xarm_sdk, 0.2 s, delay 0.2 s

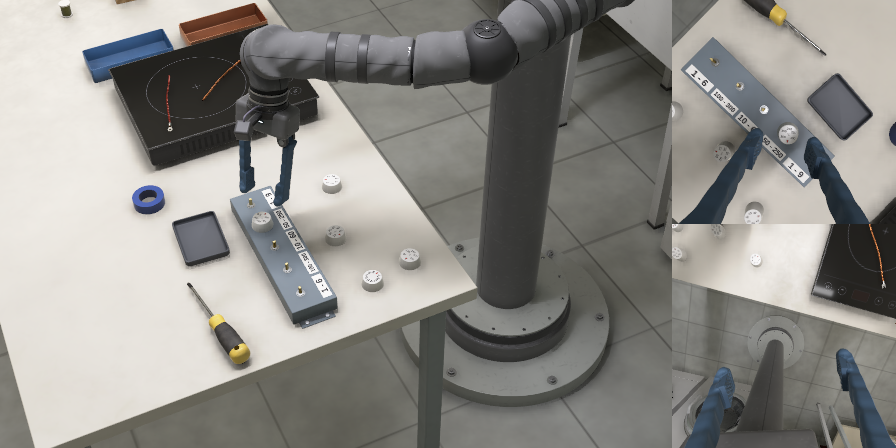R 327 -94 345, 0 0 -100, 11 -99 0, 124. L 695 3 118, 22 7 -97, 30 -95 0, 52. Camera 1427 1086 1327, -45 -55 -71, -75 66 -4
right.set_servo_cartesian([326.9, -94.1, 345.3, 180.0, 0.1, 6.6])
right.set_gripper_position(850)
left.set_servo_cartesian([695.4, 3.0, 118.0, -179.8, -13.4, 17.2])
left.set_gripper_position(359)

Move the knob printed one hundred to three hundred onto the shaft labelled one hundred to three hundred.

right.set_servo_cartesian([326.8, -94.1, 345.3, 180.1, 0.0, 6.6])
left.set_servo_cartesian([706.4, -2.5, 90.5, -180.2, -15.1, 24.2])
